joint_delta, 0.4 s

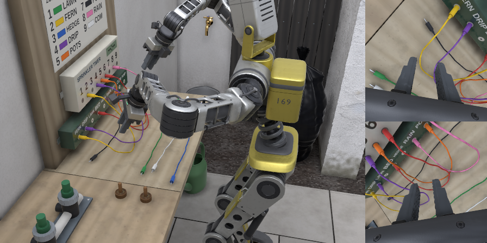R joints 127 27 -106 110 -88 73 -66, 459 -53 255, 50 6 -87, -44 -85 -31, 21. L joints 123 64 -119 126 -103 66 -83, 449 240 163, 49 -5 -87, 45 -84 30, 30. Torso joints 412. Base. Camera -68 1314 909, 23 -82 -53, -96 -27 0

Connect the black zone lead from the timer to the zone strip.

R494604464501577546503500 L531479489428647569518510 B500500500
